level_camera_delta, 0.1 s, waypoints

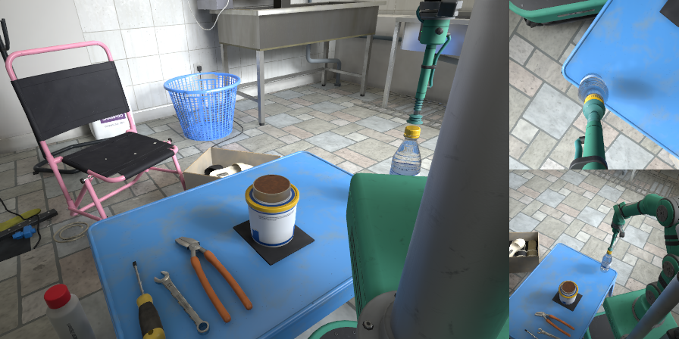R 342 258 655, 0 100 -1, -98 0 18, 40. Camera 889, -2 49 87, 100 4 0

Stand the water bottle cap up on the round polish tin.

R500519501501500500500
